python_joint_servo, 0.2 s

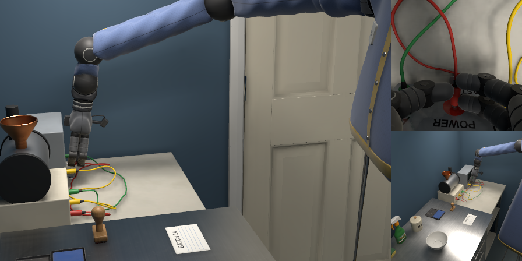R joints 81 52 -102 65 -60 3 -1, 906 -600 49, 18 4 -98, -25 97 0, 3, tips 0 -15 160, 15 8 161, -15 13 162. Torso joints 849. Base. Camera 486 1128 710, 2 -95 -31, -100 -2 -1
arm.servo_j([1.416, 0.911, -1.784, 1.130, -1.039, 0.049, -0.009])
arm.gripper.move(0.003)
arm.move_thumb(0.000, -0.015, 0.160)
arm.move_index(0.015, 0.008, 0.161)
arm.move_middle(-0.015, 0.013, 0.162)
torso.move(0.849)
base.move(0.000, 0.000, 0.000)

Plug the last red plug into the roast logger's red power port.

arm.servo_j([1.414, 0.888, -1.784, 1.098, -1.042, 0.057, -0.014])
arm.gripper.move(0.000)
arm.move_thumb(0.000, 0.007, 0.144)
arm.move_index(0.015, -0.009, 0.149)
arm.move_middle(-0.015, -0.008, 0.150)
base.move(0.000, 0.000, -0.001)
